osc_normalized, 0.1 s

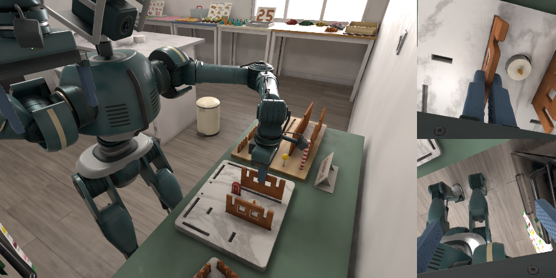R 270 -239 393, 0 0 -100, 0 -100 0, 110. L 489 139 97, 0 0 -100, 18 -98 0, 6. Base. Camera 700 -355 573, -53 64 -55, 77 64 -1

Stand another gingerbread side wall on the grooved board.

[0.000, 0.000, 0.000, 0.000, 0.000, 0.000, -1.00, 0.000, 0.001, -0.002, 0.000, 0.000, 0.000, 0.99, 0.000, 0.000, 0.000]
